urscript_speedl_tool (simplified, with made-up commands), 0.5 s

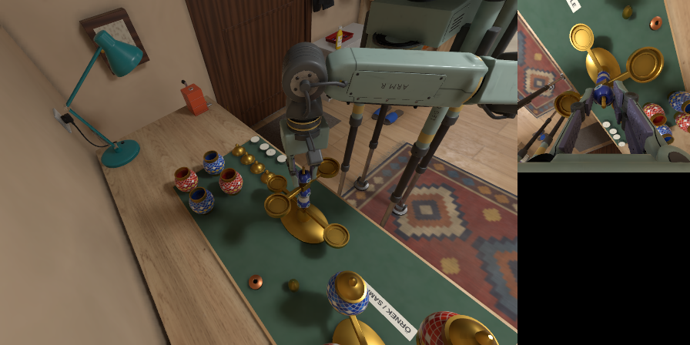R 45 430 360, 0 100 0, -99 0 -13, 31. Base. Camera 664, -11 75 65, 99 14 0

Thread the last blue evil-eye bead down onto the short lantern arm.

speedl(in_tool([0.000, 0.000, 0.015, 0.00, 0.00, 0.00]), a=5)
rq_move(152)
set_base([0.000, 0.000, 0.000])
